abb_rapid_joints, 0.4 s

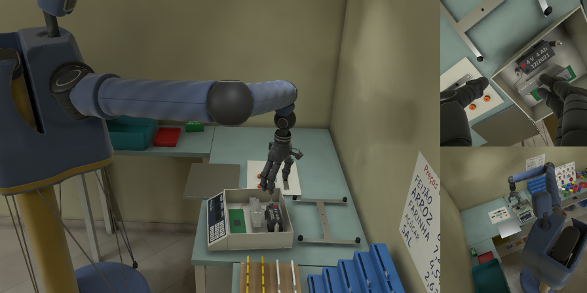R joints 111 60 -124 104 -73 9 -71, 701 -477 155, -4 3 -100, -92 -39 3, 97, tips 0 -60 177, 15 59 178, -15 59 178. Torso joints 742. Base. Camera -79 -1553 1048, 39 78 -49, 89 -45 -1
MoveAbsJ [111.2,59.8,-124.0,104.3,-73.2,8.7,-70.7], vmax, fine, tool0;
g_MoveTo 97.0;
Set_thumb [0.0,-60.3,176.7];
Set_index [15.2,59.3,178.0];
Set_middle [-15.2,59.1,178.5];
Set_torso [742.4];
Set_base [0.0,0.0,0.0];

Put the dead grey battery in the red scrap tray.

MoveAbsJ [112.2,65.3,-125.9,106.1,-74.1,7.9,-89.1], vmax, fine, tool0;
g_MoveTo 97.3;
Set_thumb [0.0,-60.5,176.7];
Set_index [15.2,59.6,178.7];
Set_middle [-15.2,59.5,178.4];
